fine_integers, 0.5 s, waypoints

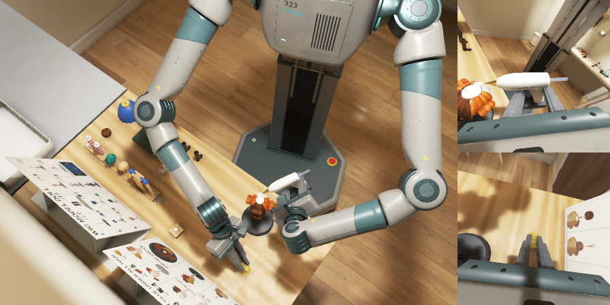R 658 -17 30, 25 45 -86, 94 -34 9, 15. L 389 63 167, -84 -21 -50, -49 67 56, 44. Base. Camera 978 92 1423, -44 -18 -88, -32 95 -3
65839,-1749,2961,-22978,-16534,-7042,1486,38858,6333,16719,9503,-18795,-2750,4368,0,0,0

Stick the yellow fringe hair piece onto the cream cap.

65701,-1622,4618,-22382,-16910,-7424,1091,38913,6569,17914,9499,-18795,-2751,4768,0,-2,2
